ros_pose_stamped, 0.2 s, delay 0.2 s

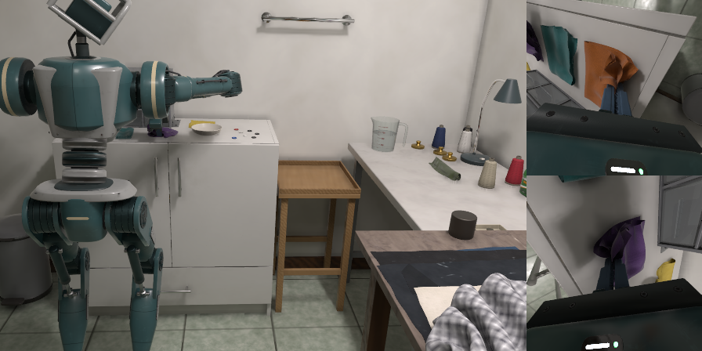R 450 -161 872, 58 -1 -82, 82 1 58, 4. L 474 192 873, 4 -55 -83, 0 83 -55, 3. Base. Camera -1501 -429 1416, 93 -8 -35, -7 -100 4
right_pose: {position: {x: 0.4497, y: -0.1614, z: 0.8719}, orientation: {x: 0.671, y: 0.677, z: 0.209, w: 0.220}}
right_gripper: {position: 0.0045}
left_pose: {position: {x: 0.4739, y: 0.1916, z: 0.8733}, orientation: {x: -0.008, y: 0.957, z: -0.289, w: 0.018}}
left_gripper: {position: 0.0026}
base: {forward: 0.0000, left: 0.0000, turn_left: 0.000}

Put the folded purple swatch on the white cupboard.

right_pose: {position: {x: 0.4461, y: -0.1617, z: 0.8759}, orientation: {x: 0.670, y: 0.676, z: 0.211, w: 0.222}}
right_gripper: {position: 0.0205}
left_pose: {position: {x: 0.4738, y: 0.1951, z: 0.8765}, orientation: {x: -0.007, y: 0.954, z: -0.300, w: 0.018}}
left_gripper: {position: 0.0203}
base: {forward: 0.0000, left: -0.0001, turn_left: 0.000}
